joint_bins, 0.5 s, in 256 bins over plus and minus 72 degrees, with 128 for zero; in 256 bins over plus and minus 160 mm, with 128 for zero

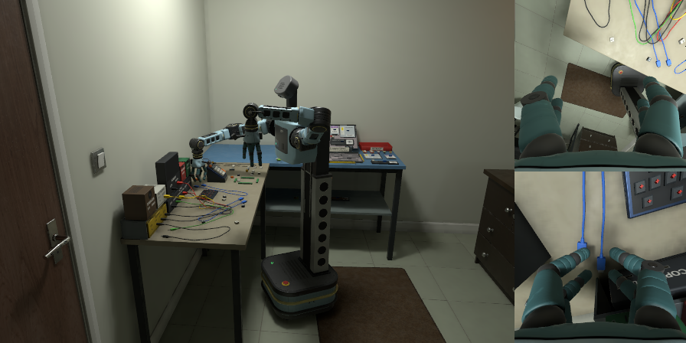R joints 76 39 -81 74 80 -87 -13, 570 -242 858, -1 1 -100, 68 74 0, 25, tips 19 -21 131, 19 20 131, -19 20 131, -19 -21 131. L joints -5 121 22 103 124 -95 112, 412 363 1133, 0 0 -100, -1 -100 0, 112, tips 19 66 131, 19 -66 131, -19 -66 131, -19 66 131. Torso joints 670. Base. Camera 866 1882 1600, -29 -91 -31, -95 30 -1

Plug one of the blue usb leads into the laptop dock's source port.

128 129 128 130 128 128 119 104 128 120 128 128 136 128 128 136 128 128 120 128 128 128 128 128 128 128 128 255 128 128 128 128 128 128 128 128 128 128 128 128 128 128 128 128
